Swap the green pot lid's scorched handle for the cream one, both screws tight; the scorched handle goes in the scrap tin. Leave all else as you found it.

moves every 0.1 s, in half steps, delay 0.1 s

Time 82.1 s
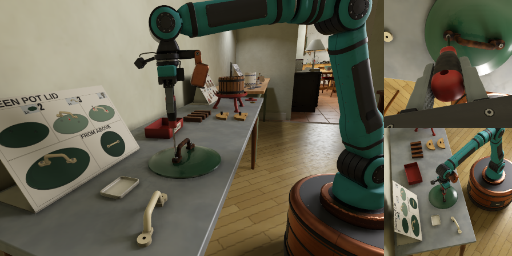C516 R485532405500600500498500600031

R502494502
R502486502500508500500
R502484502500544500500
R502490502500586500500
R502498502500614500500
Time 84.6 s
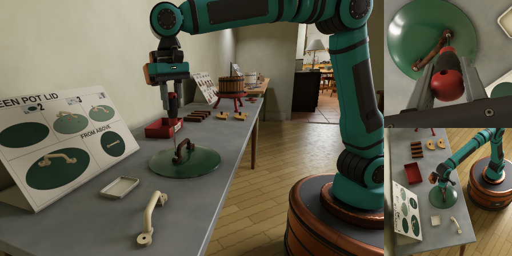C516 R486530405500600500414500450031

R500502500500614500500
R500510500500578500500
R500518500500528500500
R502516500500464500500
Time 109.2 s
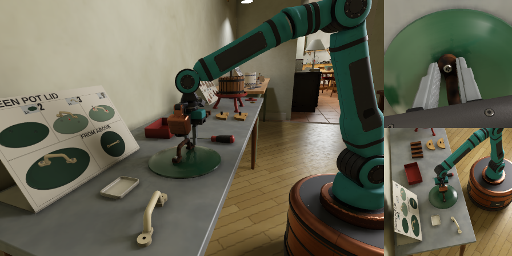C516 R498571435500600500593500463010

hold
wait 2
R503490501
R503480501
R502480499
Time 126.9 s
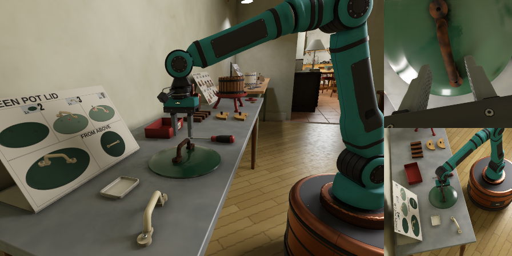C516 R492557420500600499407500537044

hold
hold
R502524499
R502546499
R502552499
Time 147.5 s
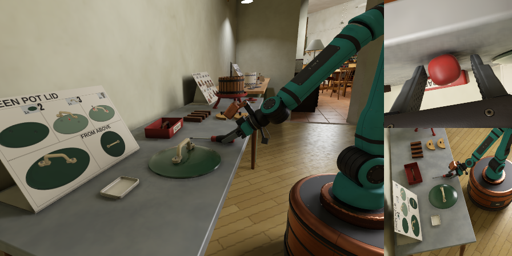C516 R533577460424558531463500407058

R501502502500500500460
R501502502500500500460
R500502500500500500460
R502502499500500500467
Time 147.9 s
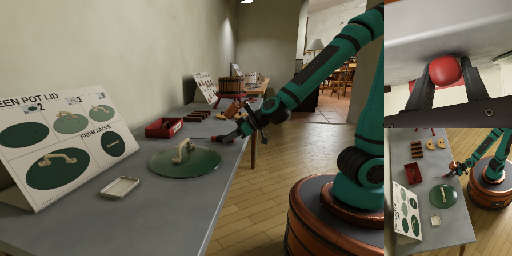C516 R533577460424558531463500407033

hold
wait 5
R500494500498502494500
R500484500496504489500
R499476498494504485500
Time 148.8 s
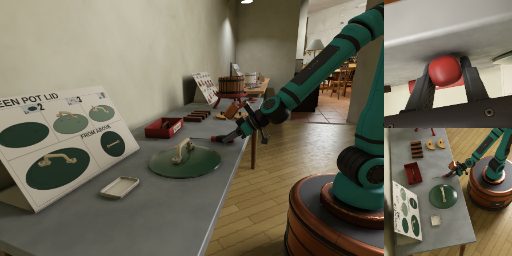C516 R533577460426560531462500408032

R497474499494502485500
R495472498491502484500
R495472498491504484500
R492468497492504482500
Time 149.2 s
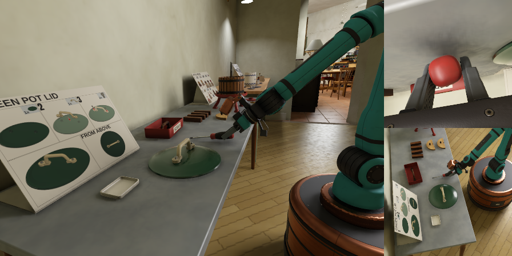C516 R532572460433568529460500408032

R492464497490504478500
R487454499487506471500
R478442501482508460500
R468432502477508451500
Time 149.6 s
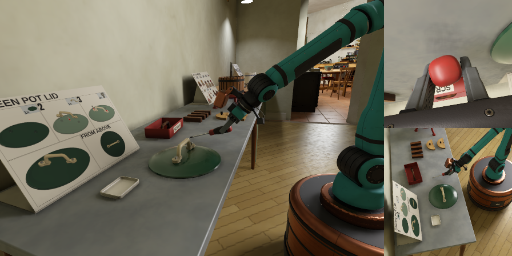C516 R531565460444578527457500410032

R458426505471508445500
R449424510469510444500
R440428520468512442500
R435434526467512443500
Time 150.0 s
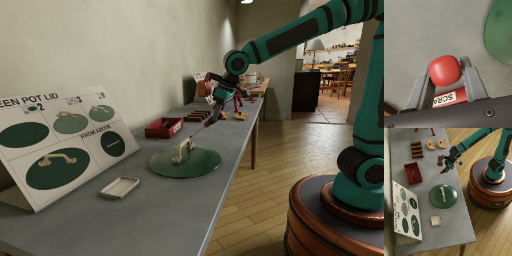C516 R523552460474596514452500412032

R432444534465512442500
R430452539465510442500
R429464544465510444500
R428472547465512446500
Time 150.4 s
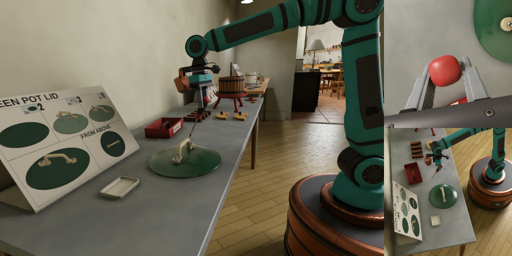C516 R509539467516598489445499416032

R434488546468512452500
R445504540473508458500
R468518528483506473500
R488522514
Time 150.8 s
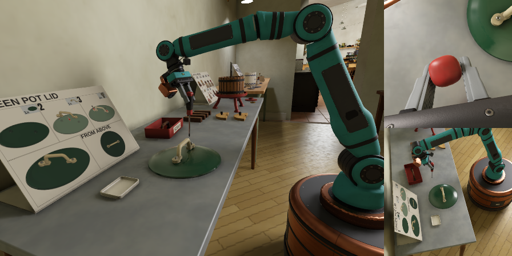C516 R497537474542585469441499420033

R501518504
R503514500
hold
hold
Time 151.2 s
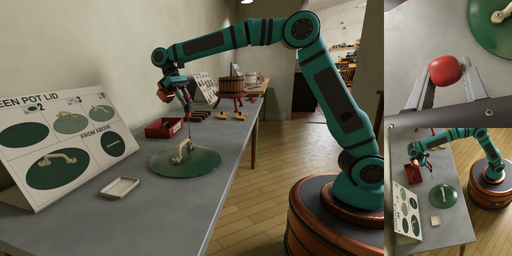C516 R496539475544583467440500420033

R502510499506500508506
R502510499512500516500
R502512499521500527500
R503512500525500533506
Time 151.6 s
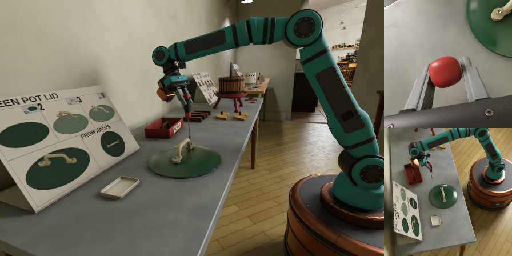C516 R496539475540587470440500420033

R501514502528500537500
R500514500528500537500
R500512500528500537500
R503512500526500535500
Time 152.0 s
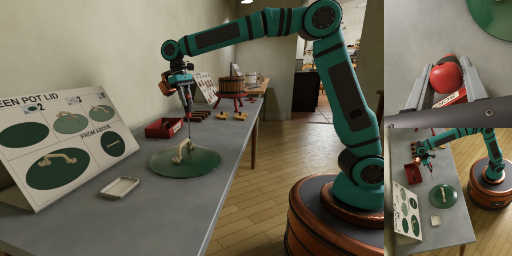C516 R496540475517598487440500420033

R503512500524502532500
R502510499519502526500
R500510500513500518500
R501508502506500508506
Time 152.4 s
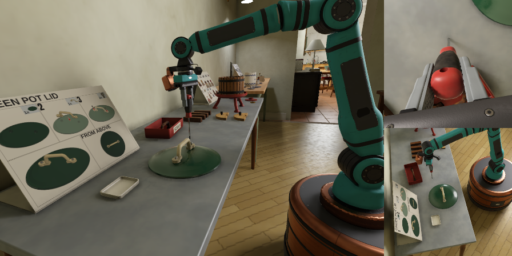C516 R496541475502600499440500420032

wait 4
R501508502501500502500
hold
hold
R501494502501500502490
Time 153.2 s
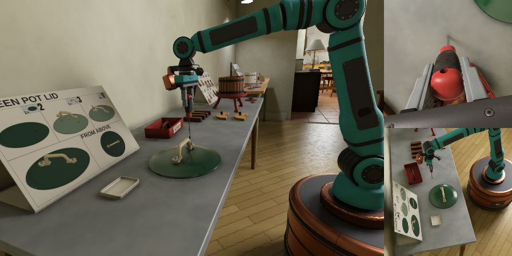C516 R496541475500600500440500420032

R500474500
R501434502
R503400498500496500500
R503396488500474500500
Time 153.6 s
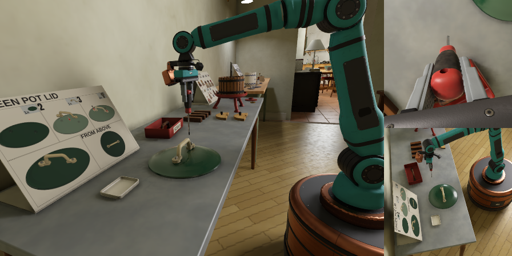C516 R496530475499600500440500420031

R504416472500444500500
R503452457500416500500
R504480448500400500500
R504498444500392500500
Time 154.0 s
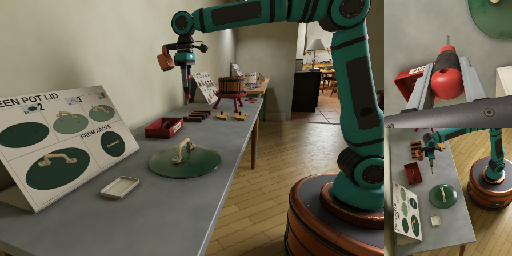C516 R496519470499600500476500403031

R503502445500390500500
R503502444498388500500
R503502446498390498500
R503502445498390499500
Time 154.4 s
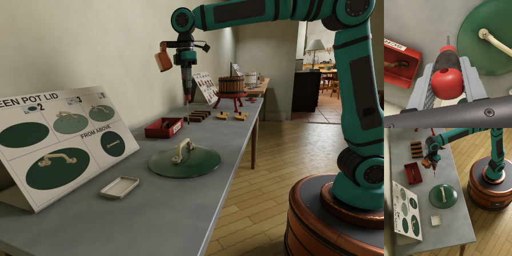C516 R496519459499600500547500411031

R503502444500390500500
R502502442500388500500
R503502443500388500500
R502502444499388498500
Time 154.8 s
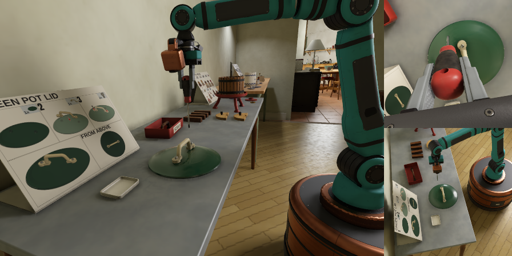C516 R496520449500600500594500465031

R502500446500394500500
R503500458500418500500
R503500472500446500500
R503500488500474500500
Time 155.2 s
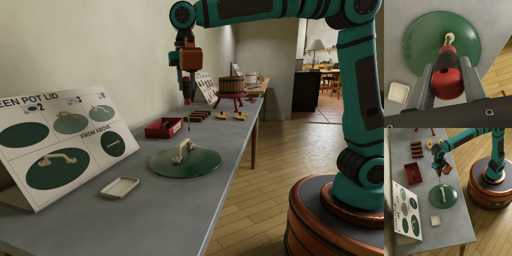C516 R496520440500600500596500527031

R502500494
hold
hold
R505510493
R507524487
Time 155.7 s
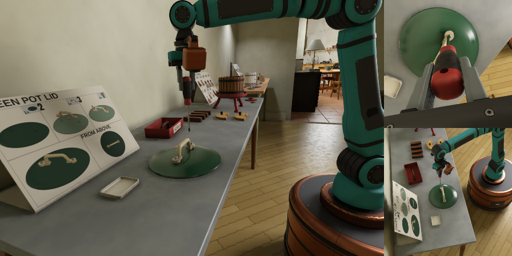C516 R496520439500600500594500534031

R508542484
R507554486
R505546491
R503532497
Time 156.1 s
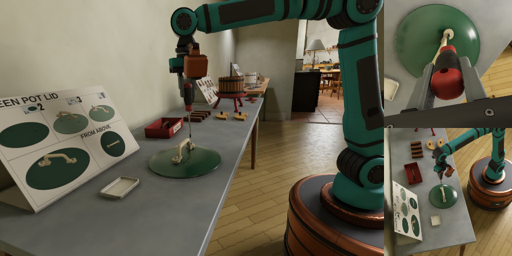C516 R497528436500600500594500534031

R502516501
R502510501
hold
hold
R502510501500544500500
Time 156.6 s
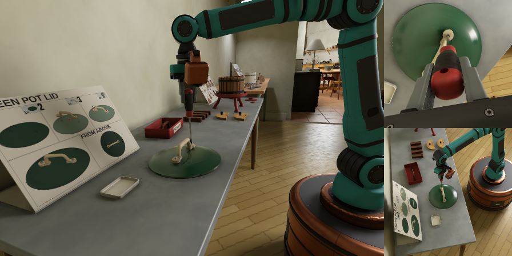C516 R497531436500600500594500534031

R502510501500590500500
R502510501500618500500
R502510500500622500500
R504510502500624500500
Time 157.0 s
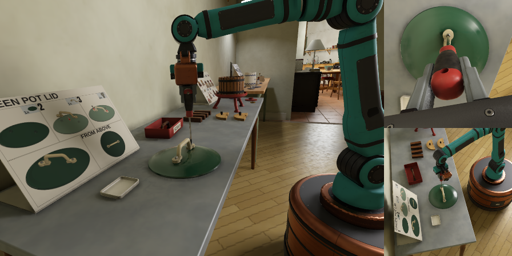C516 R497531436500600500598500479031

R504508501500624500500
R504508500500624500500
R503508500500624500500
R503508500500624500500
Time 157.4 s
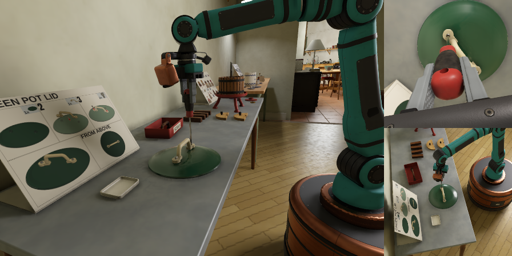C516 R498531436500600500552500415031

R503508499500624500500
R502508499502624500500
R502508498502624500500
R502508500500622500500
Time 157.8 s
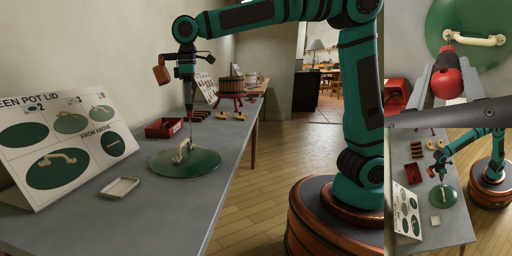C516 R498531436500600500474500403031

R502508499500622500500
R503508501500624500500
R501508499501624499500
R501508498501624498500
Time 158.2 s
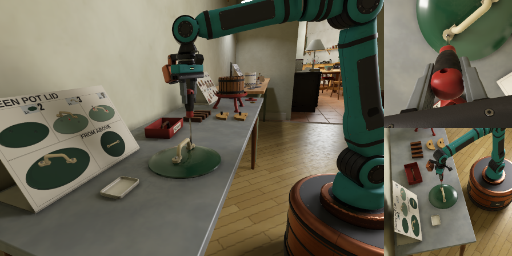C516 R498531435500600500418499443031

R500508500501624498500
R502508500500624500500
R502508500500624500500
R502508500502624500500
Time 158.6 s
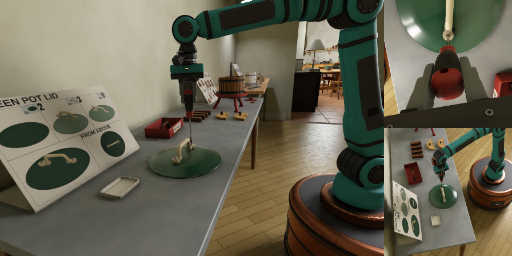C516 R498531435500600500402500521031

R500508500499622498500
R501508502499622498500
R501508501499616499500
R502508501501580498500
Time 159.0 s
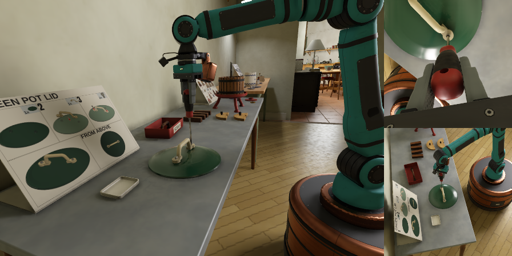C516 R498531435499600500447500585031

hold
hold
hold
R502496500
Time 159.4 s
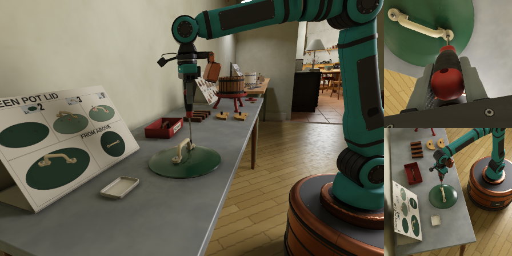C516 R497531435500600500479500598031

R502488500500494500500
R504486501500456500500
R504490499500414500500
R503496499500386500500
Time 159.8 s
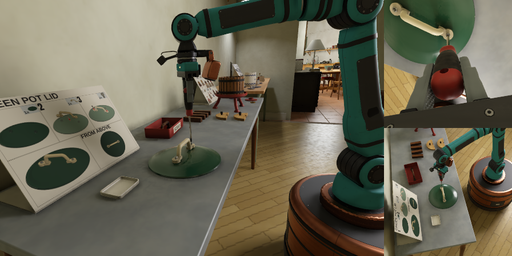C516 R498529435500600500454500589031

R503500499500380500500
R503500500500378500500
R503500500500378500500
R503500501501378502500
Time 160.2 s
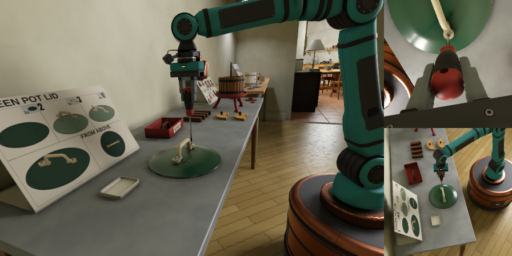C516 R498529435500600500404501529031

R502500501501378502500
R504500500500378502500
R504500500500378500500
R502500501500378500500
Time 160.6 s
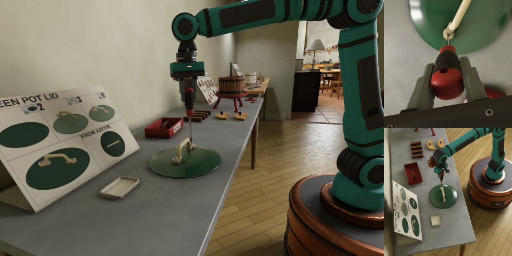C516 R498529435500600500408500460031

R502500501500378500500
R502500501500378500500
R503498500500378500500
R503498501498378501500
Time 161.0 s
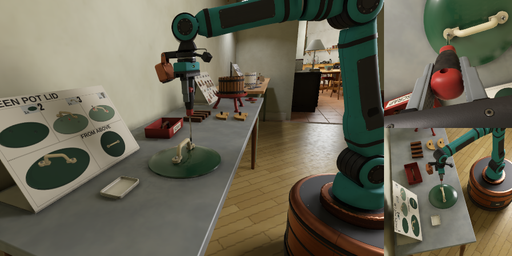C516 R498529436500600500465500406031

R502500501498378501500
R500500502500378500500
R500500500500378500500
R500500500500376500500
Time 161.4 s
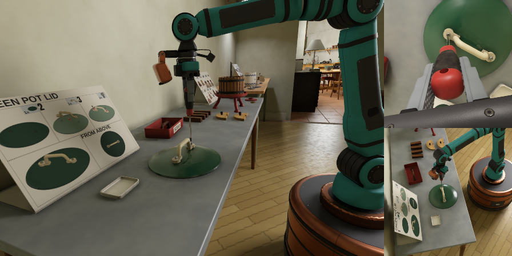C516 R498529436500600500543500410031

R503500499498376499500
R503500500499378499500
R502500499500378500500
R500500500500378500500
